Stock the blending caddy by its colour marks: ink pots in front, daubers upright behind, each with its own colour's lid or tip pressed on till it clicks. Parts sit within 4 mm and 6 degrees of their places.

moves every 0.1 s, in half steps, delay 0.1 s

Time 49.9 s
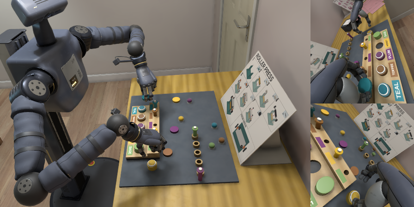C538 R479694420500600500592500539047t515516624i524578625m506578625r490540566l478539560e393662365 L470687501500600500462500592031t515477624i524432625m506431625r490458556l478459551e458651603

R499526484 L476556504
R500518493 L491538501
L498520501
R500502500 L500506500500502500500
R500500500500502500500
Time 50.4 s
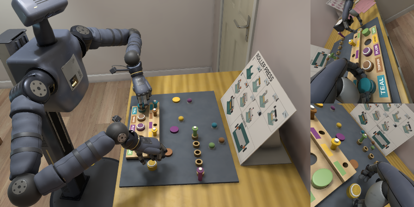C538 R479698418500600500593500536047t515516624i524578625m506578625r490540566l478539560e391662364 L466696501500600500465500594031t515477624i524432625m506431625r490457556l478459551e455655604

hold
hold
R498506501 L499500498
R498512501 L498502497
R498520501 L498508497
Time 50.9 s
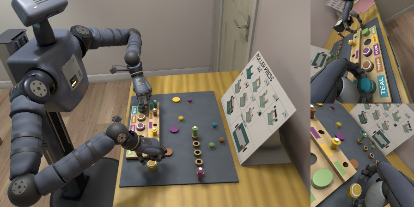C538 R479700418500600500594500535047t515516624i524578625m506578625r490540566l478539560e391662364 L466696501500600500465500594031t515477624i524432625m506431625r490457556l478459551e455655604

R500524500 L499510498
R500522500 L500512500
R500516500 L498510501
L498506501
hold
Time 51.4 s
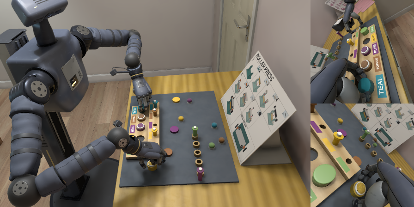C538 R479705418500600500594500535047t515516624i524578625m506578625r490540566l478539560e390664365 L466699501500600500465500594031t515477624i524432625m506431625r490457556l478459551e455656604

hold
Rt500505500i500495500m500496500 L500506500t504466488i497517495m500516494
L500512500t504465487i497518494m500517493
Rm500496500 L500516500m500517494
Rt500504500i500496500m500496500 L500518500
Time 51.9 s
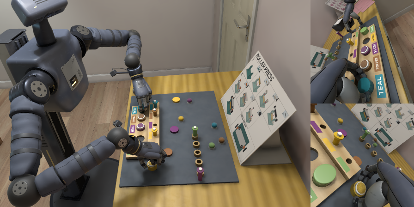C538 R479704418500600500594500535038t515520624i524573625m506574625r490540566l478539560e390664365 L466700501501600500465501594030t515477624i524433625m507432624r490457556l478459551e454657604

Ri500496500m500496500 L500522500t504464487i497517495
Rt500503500m500496500 L499526503
Rt500506499i499498500m500498500 L499524503
Rt501520495i499492498m500493497r500500497l501500498
Rt503532489i498485496m499486495 L499510503
